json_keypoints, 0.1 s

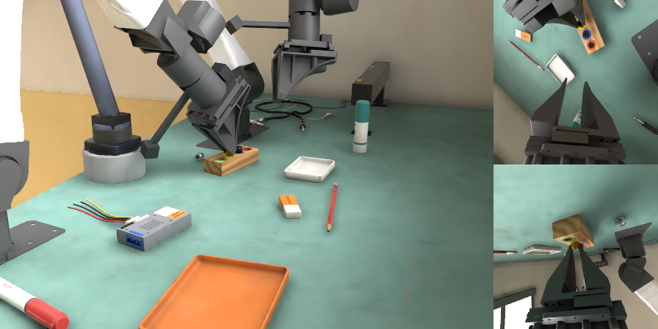R 153 111 38, 26 65 -71, -93 36 -1, 13. L 200 210 117, 17 -37 -91, -57 72 -40, 30. Camera 612 -673 313, -45 84 -32, 88 47 0
{"right": {"points": [122.4, 33.0, 123.7, 168.4, 105.6, 38.4, 137.7, 117.3, 38.1]}, "left": {"points": [179.4, 254.0, 226.9, 185.8, 227.8, 107.2, 214.6, 191.7, 127.3]}}

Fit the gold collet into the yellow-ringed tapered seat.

{"right": {"points": [122.3, 32.9, 123.7, 173.3, 103.5, 38.4, 132.6, 119.1, 38.1]}, "left": {"points": [179.3, 254.0, 226.9, 185.8, 227.8, 107.3, 214.7, 191.7, 127.4]}}
